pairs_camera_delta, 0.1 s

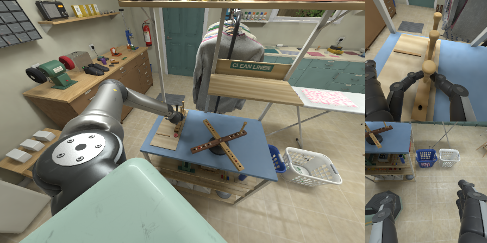R 597 498 119, 22 5 97, 97 7 -23, 126, tips 0 -75 145, 23 74 147, 0 74 147, -23 74 147. L -30 -39 975, 8 -6 99, 99 8 -8, 9, tips 0 16 145, 23 -99 132, 0 -11 146, -23 -99 132. Base. Head 42 46. Camera 1614, 0 -70 -72

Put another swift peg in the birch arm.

R: position x=+0 y=+0 z=+0 rotation rx=+0.0 ry=+0.0 rz=+0.0 | L: position x=+0 y=-1 z=-1 grip=-9 thumb thumb_x=+0 thumb_y=-16 thumb_z=-7 index index_x=+0 index_y=+6 index_z=+5 middle middle_x=+0 middle_y=+23 middle_z=-12 ring ring_x=+0 ring_y=+6 ring_z=+5 | base forward=+0 left=+0 turn_left=+0.0 | head pan=-0.1 tilt=+0.0
